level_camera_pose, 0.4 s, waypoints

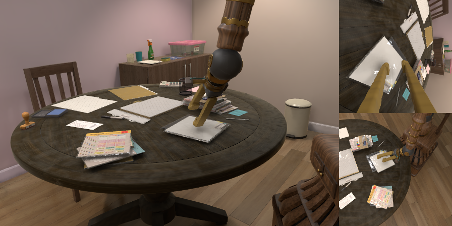R 95 350 982, -19 71 67, -20 -70 68, 50. Camera 1131, -1 33 94, 100 3 0
R524587496481571567480430568050

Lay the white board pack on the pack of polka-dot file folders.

R524593500480571568480429568050
